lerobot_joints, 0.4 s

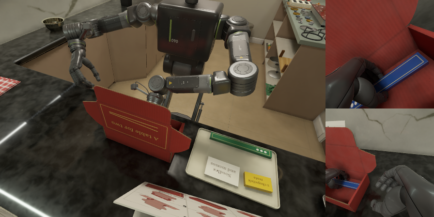R joints 35 68 -21 113 86 -57 44, 468 -256 174, 0 64 -76, 100 1 0, 30, tips 15 25 124, 22 69 125, 4 69 125, -12 70 121, -28 72 109. L joints 85 16 -104 96 30 -74 97, 541 -8 22, 21 0 -98, -98 0 -21, 27, tips 15 -26 124, 21 -68 125, 4 -68 125, -13 -67 122, -28 -64 109. Torso joints 290. Base. Camera 919 213 621, -67 -24 -71, -37 93 4
{"right_j1.pos": 34.7, "right_j2.pos": 68.0, "right_j3.pos": -21.0, "right_j4.pos": 113.4, "right_j5.pos": 86.4, "right_j6.pos": -57.3, "right_j7.pos": 43.6, "right_grip.pos": 31, "right_thumb_x.pos": 15.1, "right_thumb_y.pos": 24.6, "right_thumb_z.pos": 124.2, "right_index_x.pos": 21.6, "right_index_y.pos": 69.3, "right_index_z.pos": 125.2, "right_middle_x.pos": 4.1, "right_middle_y.pos": 69.4, "right_middle_z.pos": 125.3, "right_ring_x.pos": -12.3, "right_ring_y.pos": 70.1, "right_ring_z.pos": 121.3, "right_little_x.pos": -27.8, "right_little_y.pos": 72.4, "right_little_z.pos": 109.3, "left_j1.pos": 85.1, "left_j2.pos": 16.0, "left_j3.pos": -104.1, "left_j4.pos": 96.2, "left_j5.pos": 29.9, "left_j6.pos": -74.5, "left_j7.pos": 96.7, "left_grip.pos": 29, "left_thumb_x.pos": 15.2, "left_thumb_y.pos": -25.6, "left_thumb_z.pos": 124.3, "left_index_x.pos": 21.3, "left_index_y.pos": -68.0, "left_index_z.pos": 125.1, "left_middle_x.pos": 4.3, "left_middle_y.pos": -68.1, "left_middle_z.pos": 125.3, "left_ring_x.pos": -12.9, "left_ring_y.pos": -67.4, "left_ring_z.pos": 121.7, "left_little_x.pos": -27.9, "left_little_y.pos": -64.2, "left_little_z.pos": 109.2, "t1.pos": 290.5, "forward.pos": 0.0, "left.pos": 0.0, "turn_left.pos": 0.0}

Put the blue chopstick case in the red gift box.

{"right_j1.pos": 34.7, "right_j2.pos": 68.0, "right_j3.pos": -21.0, "right_j4.pos": 113.4, "right_j5.pos": 86.4, "right_j6.pos": -57.3, "right_j7.pos": 43.6, "right_grip.pos": 31, "right_thumb_x.pos": 15.2, "right_thumb_y.pos": 25.0, "right_thumb_z.pos": 124.0, "right_index_x.pos": 21.4, "right_index_y.pos": 69.6, "right_index_z.pos": 125.2, "right_middle_x.pos": 4.1, "right_middle_y.pos": 69.3, "right_middle_z.pos": 125.4, "right_ring_x.pos": -12.3, "right_ring_y.pos": 70.1, "right_ring_z.pos": 121.2, "right_little_x.pos": -27.7, "right_little_y.pos": 72.2, "right_little_z.pos": 109.3, "left_j1.pos": 85.0, "left_j2.pos": 15.9, "left_j3.pos": -104.2, "left_j4.pos": 96.2, "left_j5.pos": 29.9, "left_j6.pos": -74.5, "left_j7.pos": 96.8, "left_grip.pos": 31, "left_thumb_x.pos": 15.2, "left_thumb_y.pos": -24.5, "left_thumb_z.pos": 124.3, "left_index_x.pos": 21.1, "left_index_y.pos": -69.0, "left_index_z.pos": 125.1, "left_middle_x.pos": 4.3, "left_middle_y.pos": -69.2, "left_middle_z.pos": 125.3, "left_ring_x.pos": -12.7, "left_ring_y.pos": -68.4, "left_ring_z.pos": 121.7, "left_little_x.pos": -27.9, "left_little_y.pos": -66.2, "left_little_z.pos": 109.2, "t1.pos": 290.4, "forward.pos": -0.1, "left.pos": -0.1, "turn_left.pos": 0.0}
